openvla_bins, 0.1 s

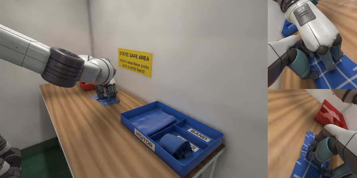R -248 61 1106, 2 92 39, -59 -30 75, 2, tips 22 48 152, 29 69 153, 6 71 154. L -188 46 1143, -3 94 33, -58 -29 76, 47, tips 22 -25 153, 30 -92 154, 6 -92 155. Base. Camera 477, 1 -93 -36

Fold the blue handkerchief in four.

128 128 128 128 128 128 17 128 128 128 128 128 128 128 128 128 128 127 128 128 128 128 106 128 128 129 128 128 128 128 128 128 128 128 128
